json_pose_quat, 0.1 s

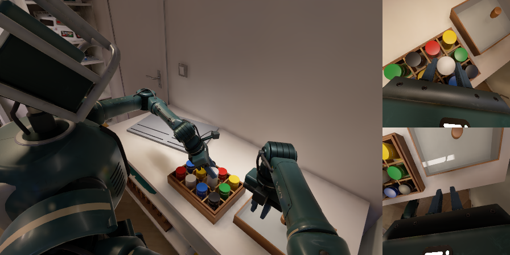R 469 -223 1012, 0 0 -100, 26 -97 0, 20. L 468 7 970, 47 -26 -84, -49 -87 0, 42. Base. Camera 127 -414 1500, 42 74 -53, 88 -48 2
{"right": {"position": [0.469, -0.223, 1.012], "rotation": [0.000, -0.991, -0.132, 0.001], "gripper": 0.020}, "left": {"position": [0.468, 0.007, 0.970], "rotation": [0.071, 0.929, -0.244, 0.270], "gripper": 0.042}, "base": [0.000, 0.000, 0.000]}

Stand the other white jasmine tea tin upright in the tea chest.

{"right": {"rotation": [0.000, -0.991, -0.132, 0.000]}, "left": {"position": [0.468, 0.007, 0.941], "gripper": 0.032}}
